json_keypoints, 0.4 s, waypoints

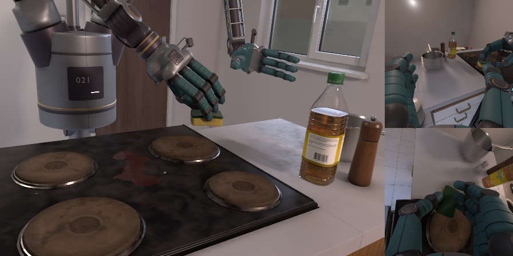R 762 217 108, 34 64 -69, 92 -6 39, 31, tips 0 -33 232, 37 26 235, 0 26 235, -37 31 236. L 623 568 201, 93 -36 -7, -36 -93 3, 202, tips 0 120 232, 37 -117 234, 0 -117 234, -37 -117 234. Camera 1601 -364 371, -80 51 -31, 52 85 6
{"right": {"points": [721.2, 139.8, 190.5, 738.3, 218.1, 97.7, 784.8, 215.1, 117.5], "thumb": [0.0, -32.5, 232.5], "index": [36.8, 26.1, 234.7], "middle": [0.0, 26.4, 234.9], "ring": [-36.8, 30.9, 235.5]}, "left": {"points": [511.2, 611.4, 209.7, 582.9, 464.7, 204.0, 662.7, 671.5, 198.0], "thumb": [0.0, 119.6, 231.8], "index": [36.8, -116.9, 234.5], "middle": [0.0, -116.9, 234.5], "ring": [-36.8, -116.9, 234.5]}}

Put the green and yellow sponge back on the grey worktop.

{"right": {"points": [742.6, 233.8, 192.1, 740.1, 314.2, 99.9, 783.4, 322.9, 118.8], "thumb": [0.0, -30.7, 232.0], "index": [36.9, 25.5, 233.9], "middle": [0.0, 25.5, 233.9], "ring": [-36.9, 26.6, 234.3]}, "left": {"points": [511.4, 611.1, 209.3, 582.8, 464.3, 203.8, 662.9, 670.9, 197.8]}}
